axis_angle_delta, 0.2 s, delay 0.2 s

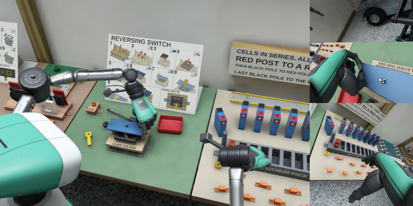R 535 -308 1069, 0 0 -100, 100 0 0, 96, tips 15 -12 123, 21 106 124, 4 106 125, -13 107 122, -28 104 102. L 531 120 947, 0 1 -100, 31 95 1, 0, tips 17 -35 106, 21 -55 108, 7 -44 63, -10 -41 57, -21 -41 51. Base. Camera -41 -550 1926, 50 52 -69, 68 -73 -5

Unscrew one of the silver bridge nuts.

right position: 0.0 0.0 0.0
left position: 0.1 0.1 0.0; rotation: -0.02 0.00 1.00 47.8; gripper: 0.0; thumb: 0.1 -0.8 -0.4; index: -0.1 0.8 -0.5; middle: 0.0 0.0 0.0; ring: 0.0 -0.1 -0.1; little: 0.0 0.0 -0.1
base: 0.0 0.0 0.0
